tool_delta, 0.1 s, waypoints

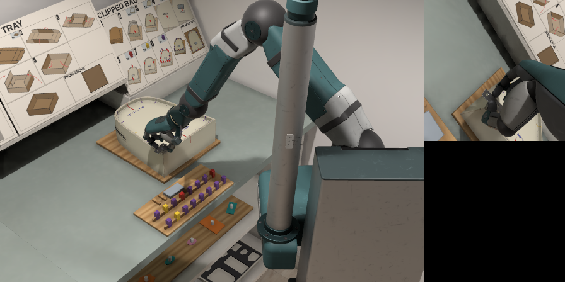R -139 1050 1345, 4 99 15, -89 -3 46, 4, tips 18 33 106, 18 60 108, 6 44 65. Base. Camera 1979, 0 60 80, 100 -1 0

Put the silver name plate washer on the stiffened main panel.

R400547520501499509497t500503499i500496498m500500501 B500500500
